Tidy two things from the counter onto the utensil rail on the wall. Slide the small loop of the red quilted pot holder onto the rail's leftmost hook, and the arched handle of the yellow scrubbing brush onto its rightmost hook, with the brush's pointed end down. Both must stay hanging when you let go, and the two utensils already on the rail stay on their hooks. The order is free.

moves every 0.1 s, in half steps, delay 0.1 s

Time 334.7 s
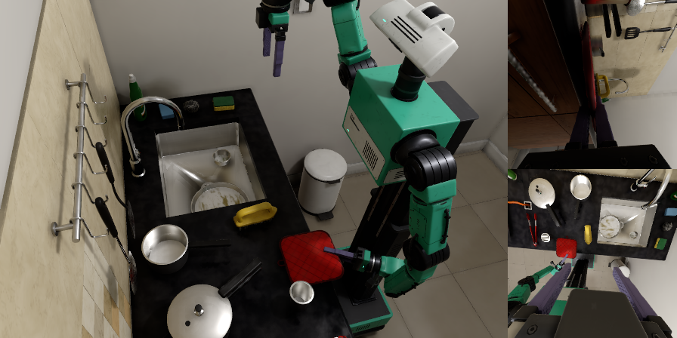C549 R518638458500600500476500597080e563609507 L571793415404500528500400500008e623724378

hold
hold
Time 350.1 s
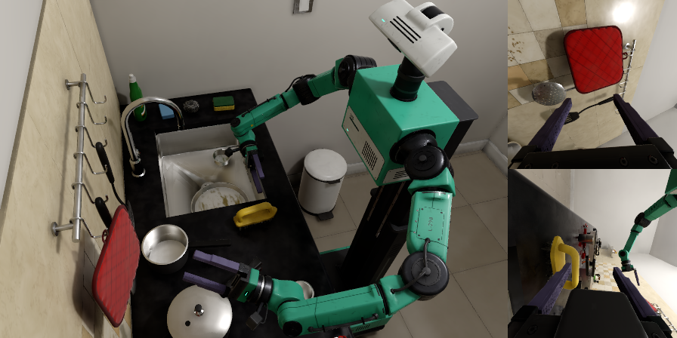C549 R518763462525509403502400492080e559710530 L472694350407470519532406509080e596685340

hold
hold
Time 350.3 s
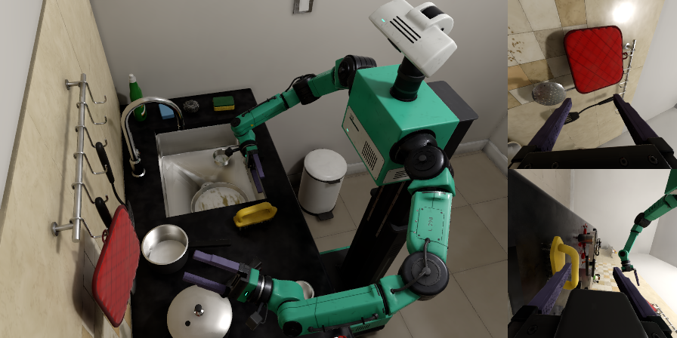C549 R518763462525509403502400492080e559710530 L472694350407470519532406509080e596685340

hold
R500508494497506500460
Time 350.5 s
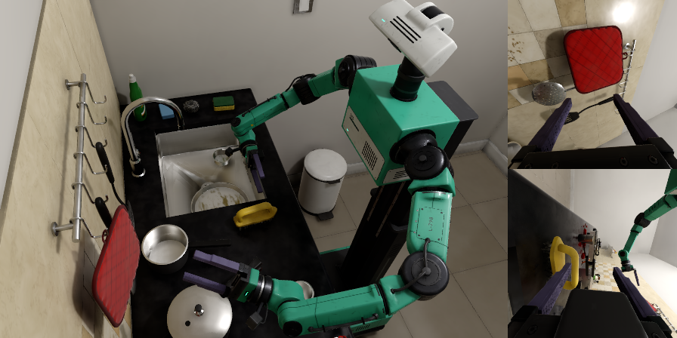C549 R518763462525509403502400492080e559710530 L472694350407470519532406509080e596685340

R499520490497514500460
R497530486494520500460
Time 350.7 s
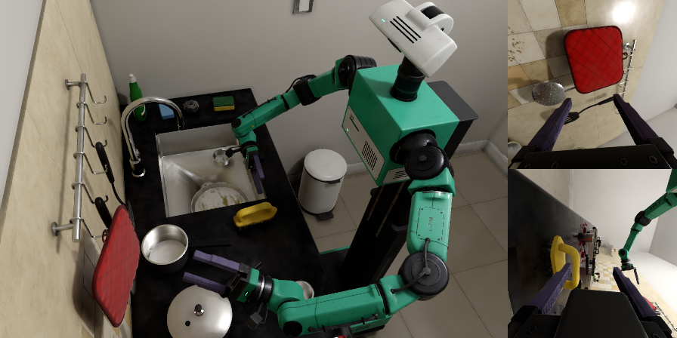C549 R517765461520507402502400493072e560711530 L472694350407470519532406509080e596685340

R495536483492524500464
R495538483493526498500
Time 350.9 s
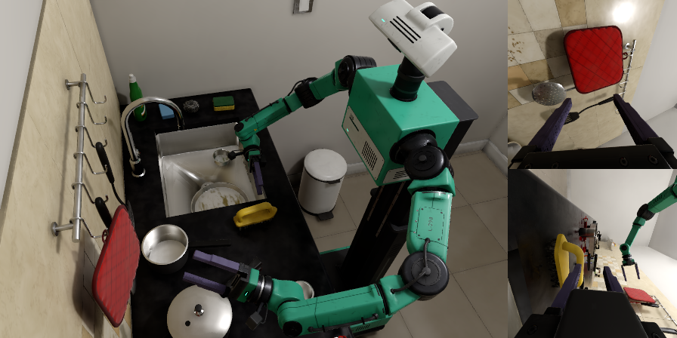C549 R517769459511504401501400496036e562714527 L472694350407470519532406509080e596685340

R495532486494524500500
R496524490496516501500
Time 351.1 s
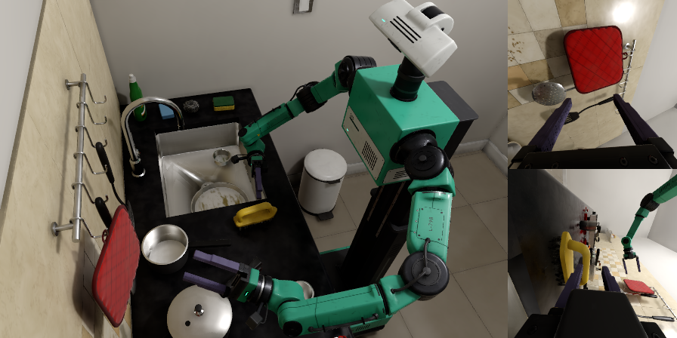C549 R516773457502502400500400498036e563716524 L472694350407470519532406509080e596685340

R499514493497510500500
R500506497499506499500
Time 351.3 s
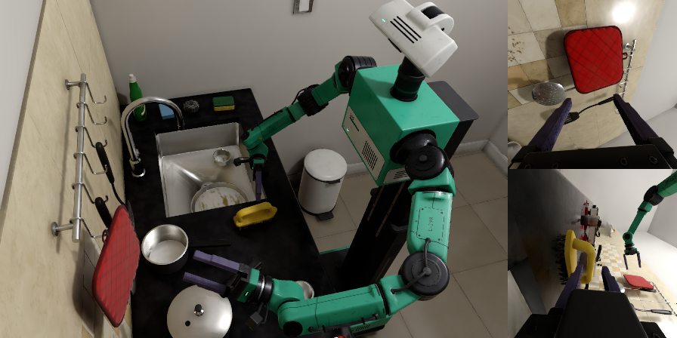C549 R516775456498500400500400500036e564717523 L472694350407470519532406509080e596685340

R500502500
hold
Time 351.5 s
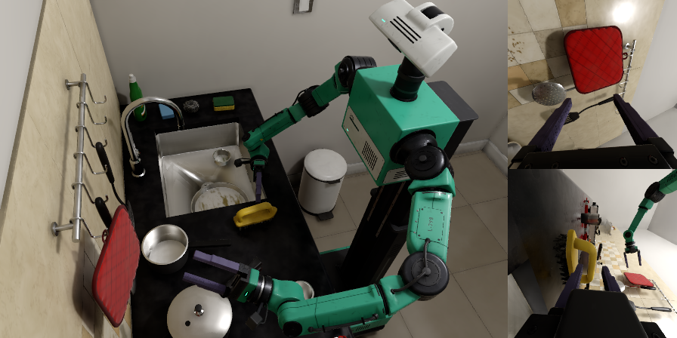C549 R515775456497500400500400500036e564718522 L472694350407470519532406509080e596685340

hold
hold
